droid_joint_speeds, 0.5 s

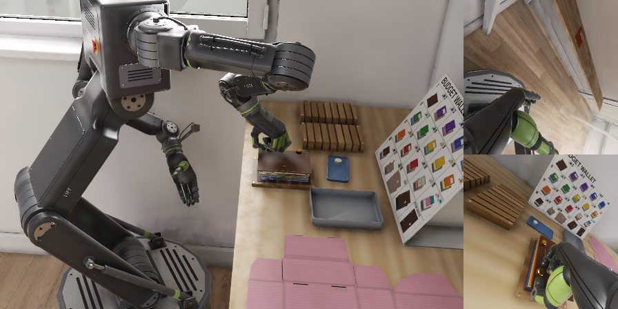R joints 93 48 -132 137 -146 91 -38, 343 -244 824, 0 0 -100, 77 -64 0, 12, tips 17 28 106, 17 66 108, 7 44 74, -10 40 66, -22 39 60. L joints -19 9 -19 81 67 -58 33, 175 -24 607, -40 -91 -8, -52 15 84, 96, tips 15 12 123, 21 -106 124, 4 -106 125, -13 -107 122, -28 -104 102. Torso joints 408. Base. Camera -338 -1427 1616, 37 78 -51, 91 -41 3

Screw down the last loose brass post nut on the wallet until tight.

[-0.05, -0.05, 0.10, -0.05, 0.16, 0.11, 0.17, 0.96, 0.000, 0.008, 0.002, 0.001, -0.013, 0.000, 0.000, 0.000, 0.000, 0.000, 0.000, 0.000, 0.000, 0.000, 0.000, 0.00, 0.00, 0.00, 0.00, 0.00, 0.00, 0.00, 0.00, 0.000, 0.000, 0.000, 0.000, 0.000, 0.000, 0.000, 0.000, 0.000, 0.000, 0.000, 0.000, 0.000, 0.000, 0.000, 0.000, 0.000, 0.000, 0.000]
